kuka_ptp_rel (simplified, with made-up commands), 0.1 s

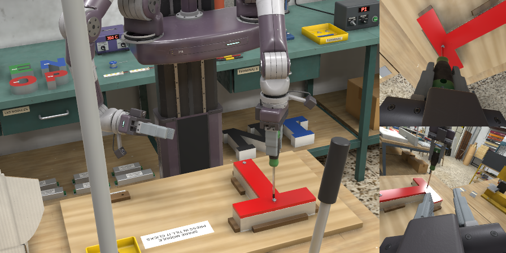R joints 49 54 56 80 -96 -85 -39, 380 -218 1107, 67 74 -7, 67 -56 49, 38. L joints -19 55 20 61 0 44 -112, 547 24 1097, 2 -1 -100, -76 65 -2, 32. Torso joints 966. Base. Camera 1753 -546 1854, -85 25 -46, 30 95 -5

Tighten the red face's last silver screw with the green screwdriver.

L: PTP_REL {A1 -0.02, A2 0.06, A3 0.00, A4 -0.07, A5 -0.01, A6 0.02, A7 11.79}
L: GRIP(0.0)
